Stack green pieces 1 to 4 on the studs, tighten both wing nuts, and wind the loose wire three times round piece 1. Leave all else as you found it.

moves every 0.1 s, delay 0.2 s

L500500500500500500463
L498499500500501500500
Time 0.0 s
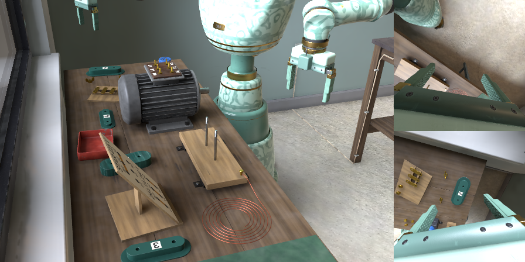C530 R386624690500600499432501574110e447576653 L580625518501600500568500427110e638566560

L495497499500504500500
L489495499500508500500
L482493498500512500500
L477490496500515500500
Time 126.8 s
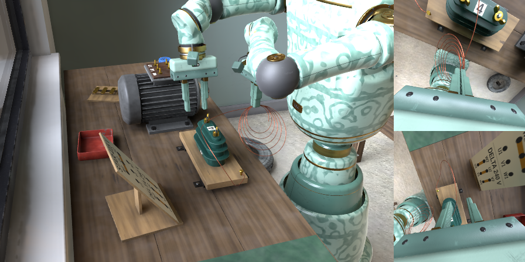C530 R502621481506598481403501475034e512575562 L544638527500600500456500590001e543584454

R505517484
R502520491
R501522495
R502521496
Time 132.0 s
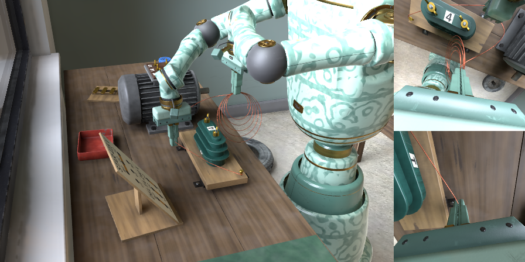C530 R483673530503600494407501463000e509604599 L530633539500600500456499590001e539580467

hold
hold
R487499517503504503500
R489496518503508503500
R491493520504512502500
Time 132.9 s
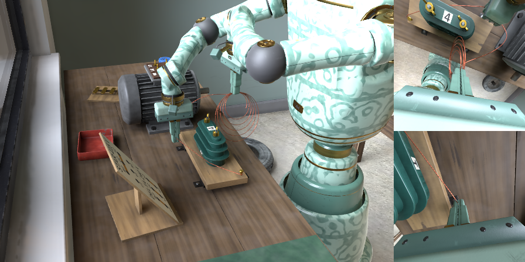C530 R485671533503600494402501479000e508602604 L530633539500600500456499590001e538581468

R497499521503511501500
R493500518
hold
hold
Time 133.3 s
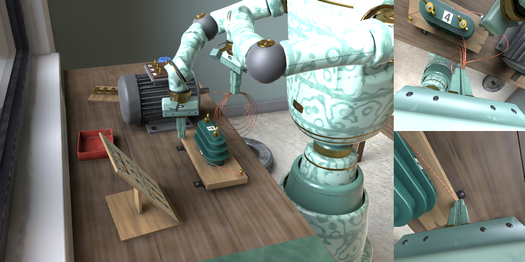C530 R489670536503600493400503496000e508601608 L530633539500600500456499590001e539581468

R493500515504503502500 L502502500499502500500
R498500515505505501500 L507504495499504500500
R503499513505506500500 L513508488500507500500e505512484
R507500511504507499500 L518512481500510500500
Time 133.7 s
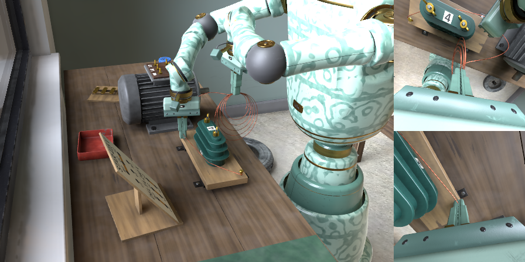C530 R491670536503600495400503499000e508601608 L531634538500600500458500591001e539581467

R509500509503508498500 L519515475500511499500
R511499507502510497500 L518517471500511498500
R512499507501513495500 L515519469500510498500
R511499506499515494500 L513519468501508498500
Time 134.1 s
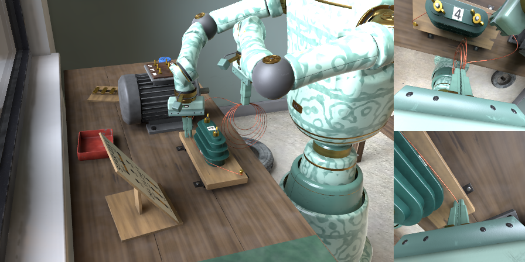C530 R496670538507600497401507510000e508600609 L539640528501600501473500596001e544588455

R510499505498516494500 L512519468501507497500e526522468
R511499504497516494500 L510520467500507497500
R510499503497515494500 L510521467500507498500
R509499503497514494500 L510521467501507498500
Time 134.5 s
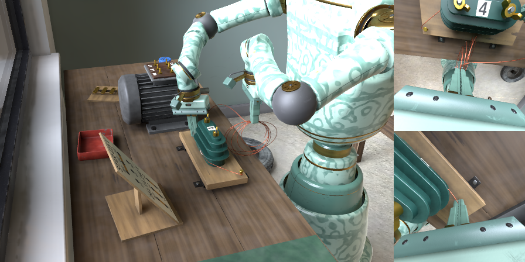C530 R501670539514599491406516530000e509601613 L544648513505600502485499599001e554597441

R508499503497511495500 L510519468501507497500
R506499503498507497500 L510517470500506497500
L508513478500504498500
L505508486500503499500
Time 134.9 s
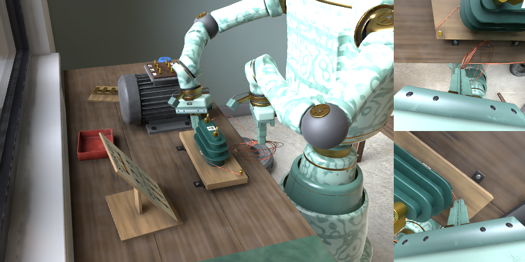C530 R503670538518597483413524544000e510602617 L548657499509600503495497600001e568603429

L503503493
hold
hold
hold
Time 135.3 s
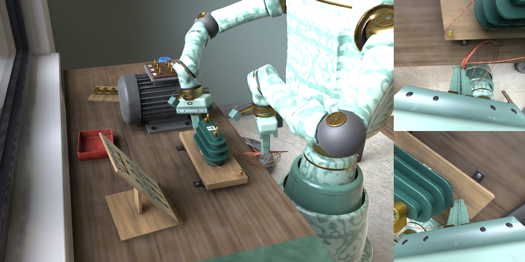C530 R504670538519597483414524544000e510602617 L549659495510599503498497600001e572603427

L501495499
L502490498499498500500
L504482495498496501500
L506475492497495501500
L507470489496494500500
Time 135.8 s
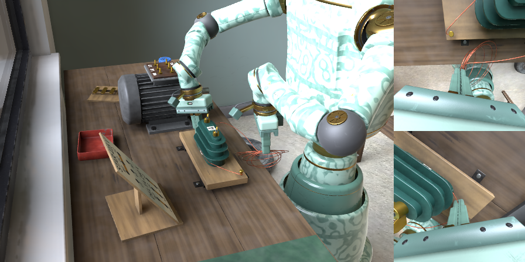C530 R504670538519597483414524544000e510602617 L549656494510599503496498600001e572600425

L507470487494493499500
R500500504501500500500 L508473486492493499500
L509477485491494499500
L506483489492496499500e495482498
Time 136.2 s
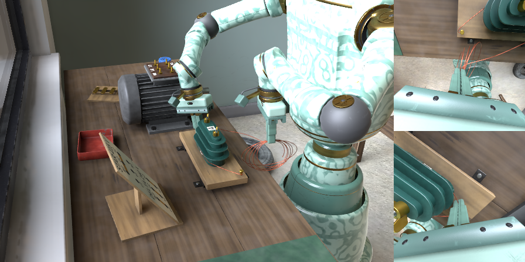C530 R504670538519597483414525545000e510602617 L551644489509600497486504599001e570588422

L504489494495498498500
L502495498
hold
L501499501499500500500
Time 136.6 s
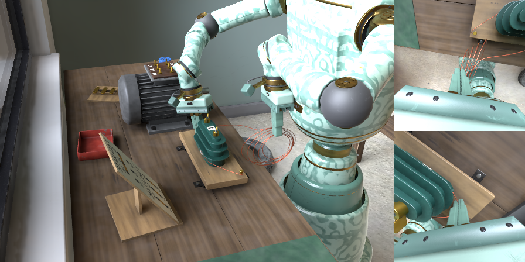C530 R504670538519597483414524544000e510602617 L554638485510599489481513597001e569583421

hold
hold
hold
hold
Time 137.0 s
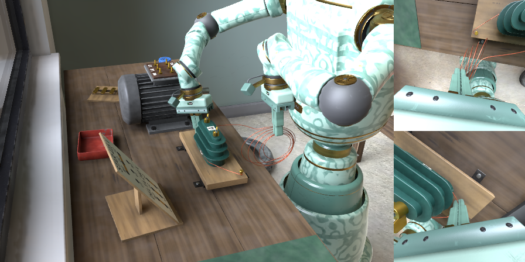C530 R504670538519597483414524544000e510602617 L554638485511599488481514597001e569583422

hold
L502499500
L503499499
hold
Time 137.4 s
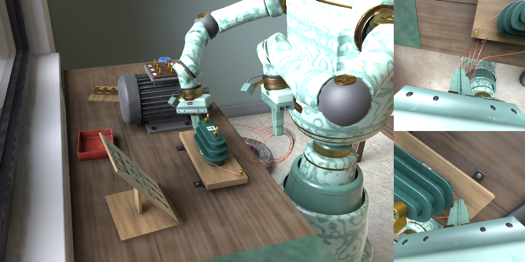C530 R504670538519597483414524544000e510602617 L554638485511599488481514597001e569583422

hold
hold
hold
L501498497501502500500
L502497492502505501500
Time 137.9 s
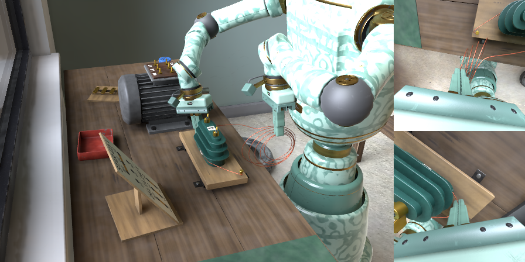C530 R504670538519597483414524544000e510602617 L554638484511599488481514597001e569583421

L503496484502510502500
L504494477503514502500
L504493472504517502500
L505493469505518503500
